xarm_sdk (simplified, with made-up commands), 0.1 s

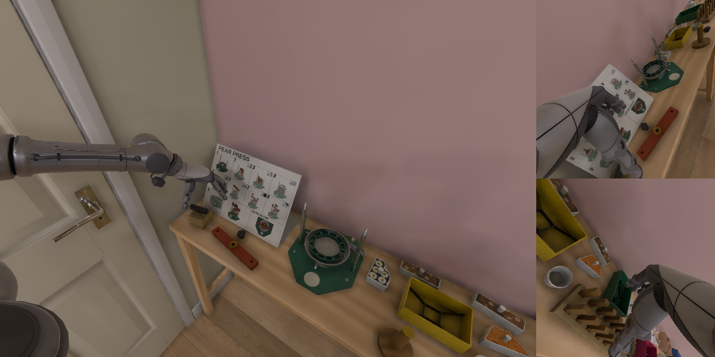R 436 -504 1013, -18 -47 -87, 93 -36 0, 104, tips 9 -10 133, 25 112 135, 6 113 135, -11 113 131. L 584 404 1100, 0 0 -100, -71 70 0, 104, tips 9 10 133, 25 -112 135, 6 -113 135, -11 -113 131. Base. Head 20 38. Camera 135 29 1613, 74 27 -61, 34 -94 0
right.set_servo_cartesian([436.1, -504.0, 1012.9, 180.0, 30.1, 68.6])
right.set_gripper_position(850)
right.move_thumb(8.8, -10.0, 133.0)
right.move_index(24.9, 112.3, 134.9)
right.move_middle(6.5, 112.7, 135.3)
right.move_ring(-11.4, 113.2, 131.3)
left.set_servo_cartesian([584.2, 403.6, 1100.3, 180.0, 0.0, -134.6])
left.set_gripper_position(850)
left.move_thumb(8.8, 10.0, 133.1)
left.move_index(24.9, -112.4, 134.9)
left.move_middle(6.5, -112.6, 135.3)
left.move_ring(-11.4, -113.2, 131.3)
base.move(0.0, 0.0, 0.0)
head.move(19.8, 37.5)

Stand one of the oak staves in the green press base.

right.set_servo_cartesian([437.9, -503.3, 1012.4, 180.0, 30.0, 68.7])
right.move_thumb(8.8, -9.9, 133.1)
right.move_index(24.9, 112.2, 134.9)
right.move_middle(6.5, 112.7, 135.4)
right.move_ring(-11.4, 113.0, 131.4)
left.set_servo_cartesian([585.8, 404.1, 1099.2, 179.9, 0.0, -134.6])
left.move_thumb(8.8, 9.9, 133.1)
left.move_index(24.9, -112.5, 134.8)
left.move_middle(6.5, -112.5, 135.3)
left.move_ring(-11.4, -113.1, 131.3)
base.move(-0.2, -0.3, 0.0)
